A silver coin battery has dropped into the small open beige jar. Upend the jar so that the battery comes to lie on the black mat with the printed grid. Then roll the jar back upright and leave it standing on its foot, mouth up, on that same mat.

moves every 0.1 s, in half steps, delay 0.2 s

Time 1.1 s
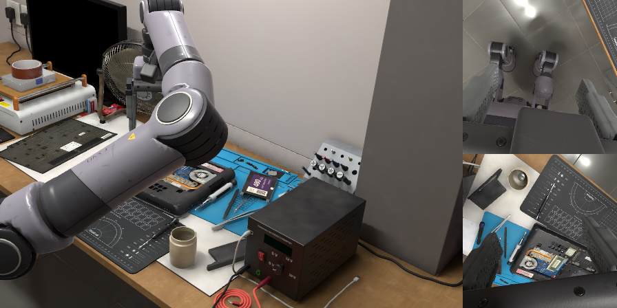C528 R474622498500600500400500495094e490587431 L376616503500600501600500506094e317592476

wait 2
L500502500
R500502500e504494498 Le494496506
Re508490498 Le492490508
Re510488499 Le490488509
Re508488498 Le490490509
Re510486499 Le490486509
Re510484499 Le487484511
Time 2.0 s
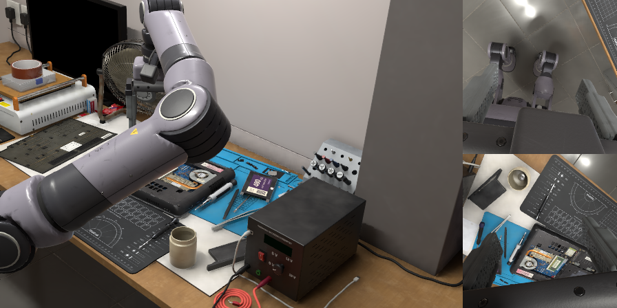C528 R474622498500600500400500495094e491585430 L376616503499600501600501506094e315591477

Re512482499 Le487482511
Re512480499 Le487482511
R502502500e512480501 L500502500e489482511
Re512480501 Le490480509
Re510480500 Le490480509
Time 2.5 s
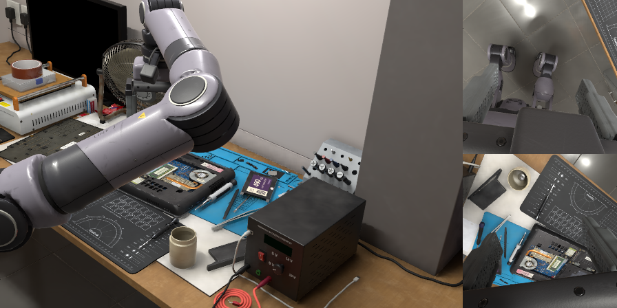C528 R474622498500600500400500495094e494579430 L376616503500600501600500506094e312586481

Re510480500 Le492480508
Re508480500 Le492482508
Re508480502 Le492482508
Re508480502 Le494480508
R500500500e508478502 Le494478506
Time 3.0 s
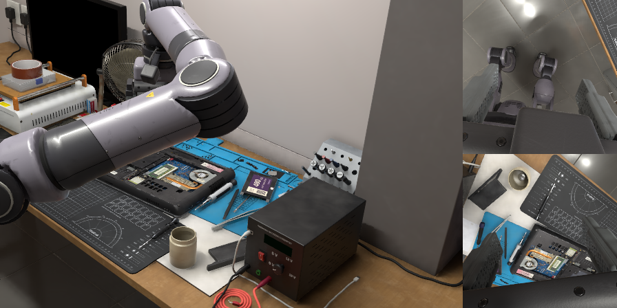C528 R474623498500600500400500494094e497574430 L376616503500600501600500506094e309580483

Re506480502 Le494480506
R500498500e506482502 L500498500e496484504
Re504486502 Le498488504
hold
Re502492502 Le498494502
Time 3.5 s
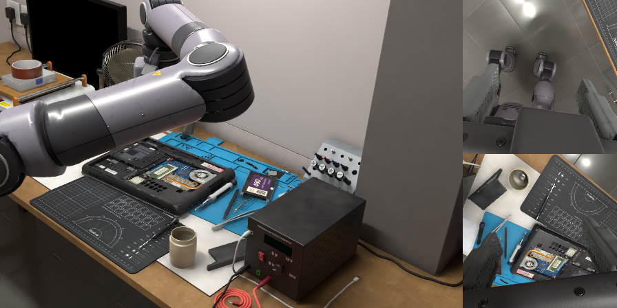C528 R474623498500600500400500494094e498569430 L376616503500600501600500506094e308576484

hold
hold
R500500500
hold
hold
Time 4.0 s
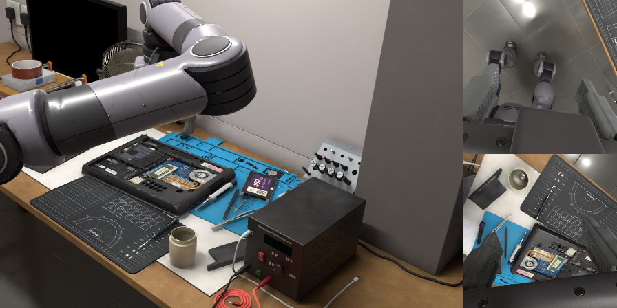C528 R474623498500600500400500494094e499568430 L376616503500600501600500506094e307575484

hold
R490510505502502504500
R477524513505506512500
R457544524511514525500
R436560533516522535500
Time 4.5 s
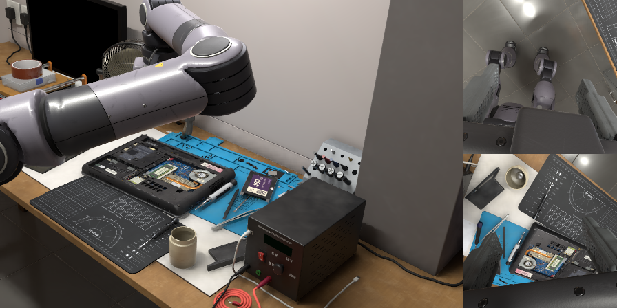C528 R472625500496600502400496496094e499569431 L376616503500600501600500506094e307575484

R416568538520530547500
R402570543519538557500
R394564545519548569500
R392552543516558577500
R404534537512564581500
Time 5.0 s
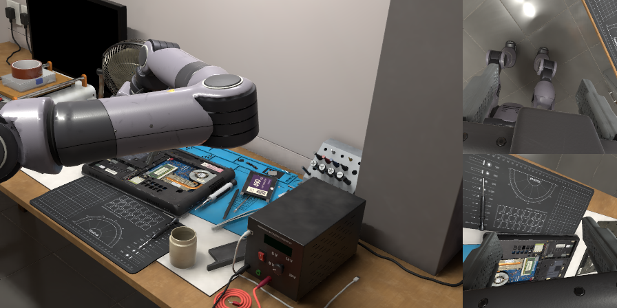C528 R449642509457587524415452522094e502584431 L376616503500600501600500506094e307575484

R424520534508566580500e498592466
R446508531504568580500e492584462
R471502527500570580500e490568459
R495498520498572580500
R517498511496572578500
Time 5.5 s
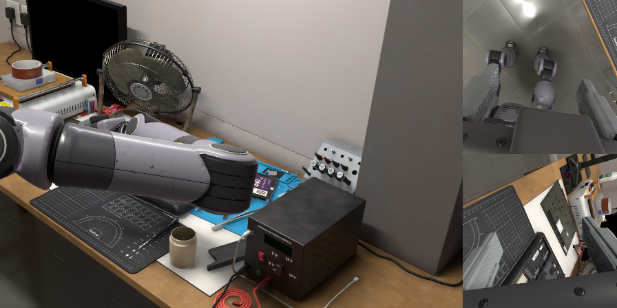C528 R431647518436542564492413549094e501606422 L376616503500600501600500506094e307575484

R538504500494574576500
R557510491494576574500
R575518476496578572500
R586524458497578568500e451578407
R593530441497580562500
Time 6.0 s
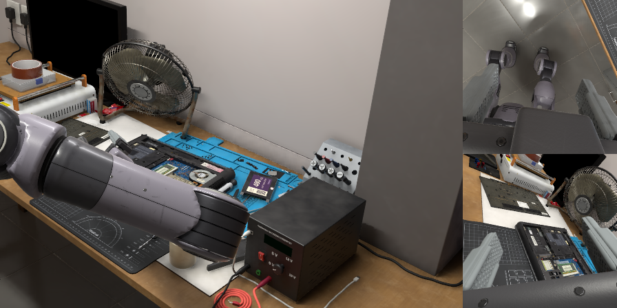C528 R443649516476512596576441526094e496619408 L376616503500600501600500506094e307575484

R596536425499580558500
R591540410499578552500
R583540400500574544500e414538412
R569534399500568534500e420524426
R557528409503558526500e427516440
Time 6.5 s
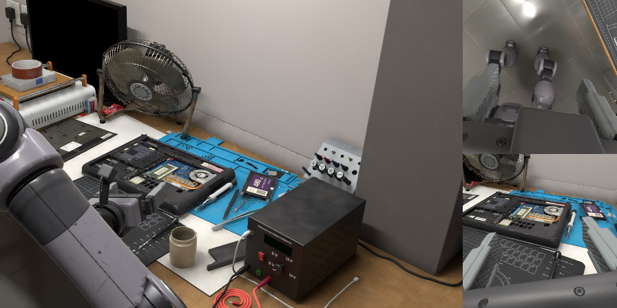C528 R467659495539517590592487463094e477633382 L376616503500600501600500506094e307575484

R537518434501540516500
R522510457501524510500
R509504480500512504500
hold
hold
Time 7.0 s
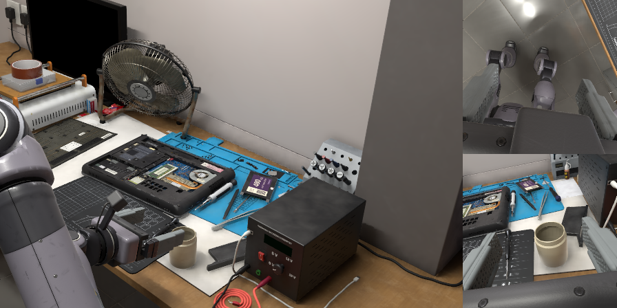C528 R476663478564524573575500434094e465635372 L376616503500600501600500506094e307575484

hold
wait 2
R506506504504500498500
R512514507506500494500
R523526515510500491500
R531534524515500487500
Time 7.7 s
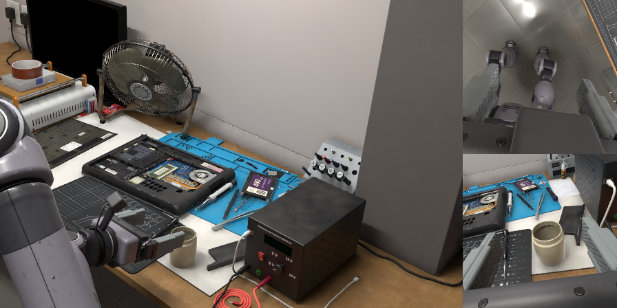C528 R477664479564522573575500434094e464636373 L376616503500600501600500506094e307575484

R535538530517500487500
R534536532517500487500e504530538
R529530527513500489500
R525524523510500491483
R517518519
